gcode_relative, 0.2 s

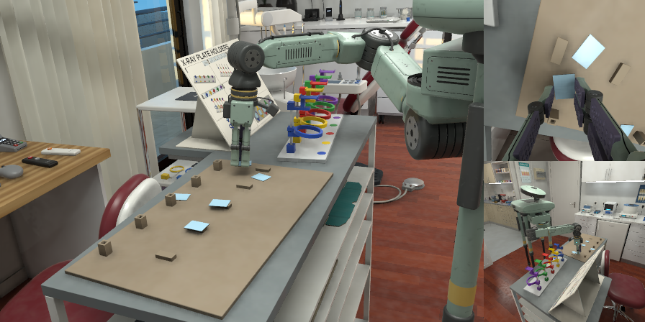R 656 139 50, 6 10 -99, -62 78 4, 29. Base. Camera -137 894 468, 67 -64 -37, -71 -70 -7

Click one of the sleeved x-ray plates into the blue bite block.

G91 G1 X-5.9 Y-17.2 Z38.4 A0.0 B-0.2 C-1.5 S19.5
